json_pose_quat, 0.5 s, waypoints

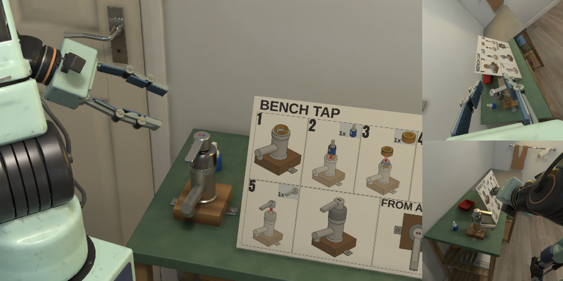R 419 35 315, 49 -73 -49, -83 -21 -51, 58. Base. Camera -501 -497 918, 77 35 -54, 40 -91 -2
{"arm": {"position": [0.419, 0.035, 0.315], "rotation": [0.089, 0.598, -0.621, 0.499], "gripper": 0.058}, "base": [0.000, 0.000, 0.000]}

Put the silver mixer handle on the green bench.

{"arm": {"position": [0.465, 0.021, 0.287], "rotation": [-0.096, 0.443, -0.827, 0.334]}}
